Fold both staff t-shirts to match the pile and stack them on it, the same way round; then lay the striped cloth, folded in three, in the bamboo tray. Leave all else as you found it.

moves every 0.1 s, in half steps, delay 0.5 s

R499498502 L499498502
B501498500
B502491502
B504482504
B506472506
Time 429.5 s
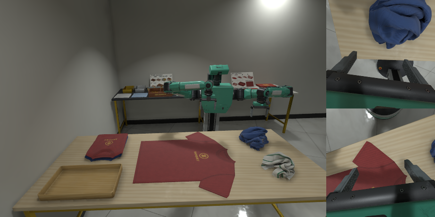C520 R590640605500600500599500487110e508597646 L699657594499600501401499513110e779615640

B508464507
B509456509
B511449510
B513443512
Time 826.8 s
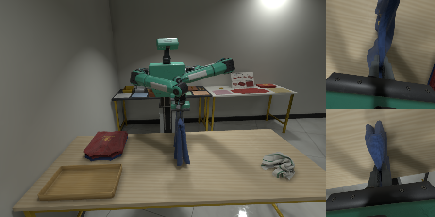C520 R520616501501598521400500504006e450555553 L521616536500598479400500503008e609541568

R455482515500524500500 L480482505500524500500
R453482514500524500500 L480484505500524500500
R455484515500524500500 L481484507500524500500
R455484515500524500500 L482484506500524500500
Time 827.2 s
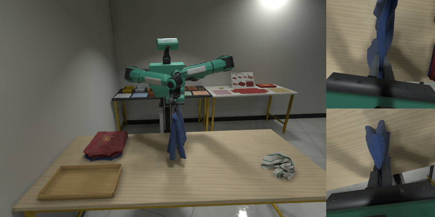C520 R513607503503598521401500515006e441549553 L518607537497598479401500515008e608538569

R455484515500524500500 L482484506501524498500
R454484517500522500500 L480488505501524498500e487498494
R454486517502522501500 L481488503500524500500e489500495
R456488517502524501500 L481490503500522500500e491506494
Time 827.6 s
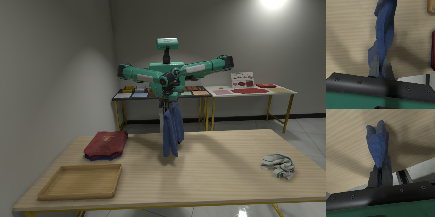C520 R505604505506598520404500529006e429544555 L514603538494598480404500529008e607537568

R460490518500524500500 L481492501500522500500e489508493
R460492518500524500500 L482494499500524500500e488508493
R459494520500524500500 L482494499500524500500e488508493
R459494520500524500500 L482494499500524500500e488512491
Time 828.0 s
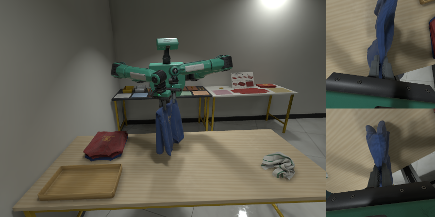C520 R494600507510598518412500547006e417542558 L510600538491598482412501547008e605537567

R461496521500524500500 L482494499500524500500e486512490
R462496519500524500500 L482494499500524500500e486508492
R462496519502522501500 L481496501500524500500
R461494521500522500500 L481496501500522500500
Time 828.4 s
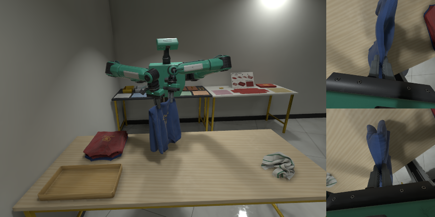C520 R486599510512598517419500559006e407540562 L507599538488598483419500559008e603537566

R461494521500524500500 L482496499500522500500
R461494521500524500500 L482496499500524500500
R464494517500522500500 L484496500500522500500
R478496513500514500500 L490496499500514500500
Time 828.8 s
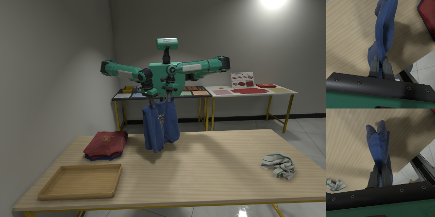C520 R477598514515598514433500574006e397539567 L502598537485598486432500574008e601539565

hold
R503498503 L503498503
hold
hold
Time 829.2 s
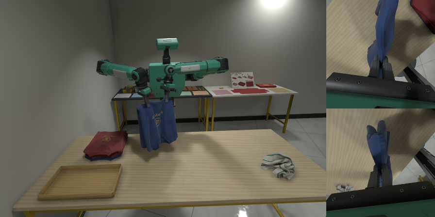C520 R469598518518598512446500584006e388538573 L498598537483598489445500584008e598540563

hold
L503498503
R503496503
hold
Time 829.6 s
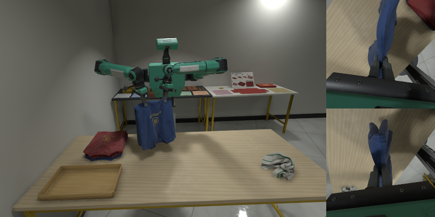C520 R465598519518598510451500587006e385538575 L496598536483598490450500587008e596541563

hold
hold
hold
hold
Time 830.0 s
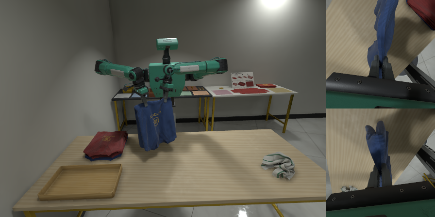C520 R466598519518598511451500587006e385538575 L497598536483598490450500587008e597541563

hold
hold
hold
hold
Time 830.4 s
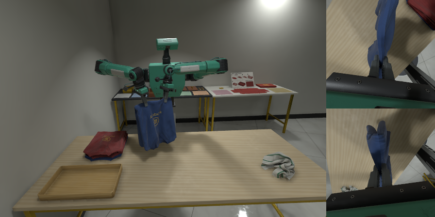C520 R466597519518598511451500587006e385538575 L497598536483598490450500587008e597541563

hold
hold
hold
hold
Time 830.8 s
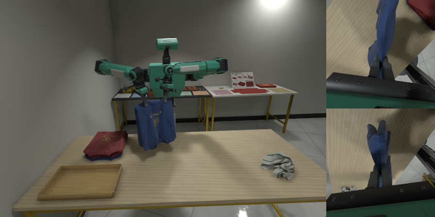C520 R466597519518598511451500587006e385538575 L497598536483598490450500587008e597541563

hold
hold
hold
hold
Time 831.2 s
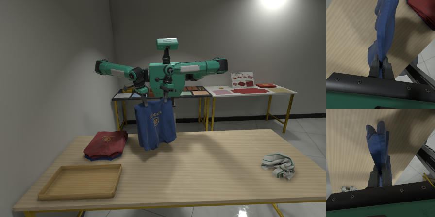C520 R466597519518598511451500587006e385538575 L497598536483598490450500587008e597541563

hold
hold
hold
hold
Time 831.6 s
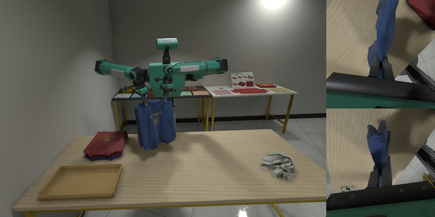C520 R466597519518598511451500587006e385538575 L497598536483598490450500587008e597541563

B500499499
B499497491
B498491477
L497498505500502500500 B497485461
B496480448
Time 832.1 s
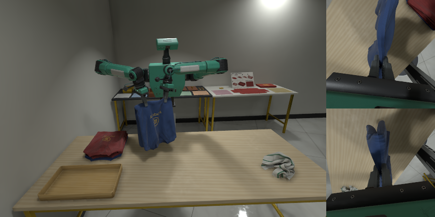C520 R466597519518598511451500587006e385538575 L497598536483598490450500587008e597541563

B495476437
B494473430
B494472426
B493472425
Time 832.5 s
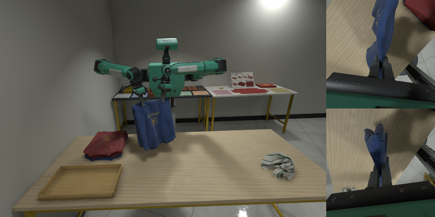C520 R461597520518598510453499588006e381538578 L493598537482598490453500588008e592541561

B493473428
B494476435
B496480445
B497485459
